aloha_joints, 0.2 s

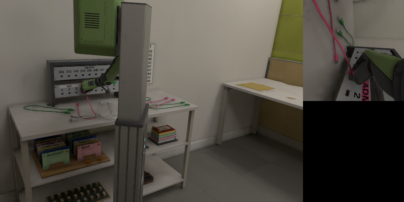R joints -20 50 46 35 -11, 329 -644 842, 53 -62 -58, 78 62 6, 3, tips 16 34 124, 16 58 126, 7 45 63, -10 43 56. Torso joints 825. Base. Camera -255 1064 1352, 6 -95 -30, -99 -8 7
[-0.345, 0.875, 0.803, 0.614, -0.185, 0.03, 0.016, 0.034, 0.124, 0.016, 0.058, 0.126, 0.007, 0.045, 0.063, -0.010, 0.043, 0.056, 0.825, 0.000, 0.000, 0.000]

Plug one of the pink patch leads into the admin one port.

[-0.315, 0.870, 0.775, 0.598, -0.199, 0.00, 0.020, 0.067, 0.107, 0.024, 0.021, 0.105, 0.006, 0.045, 0.063, -0.010, 0.043, 0.056, 0.825, 0.000, 0.000, 0.000]
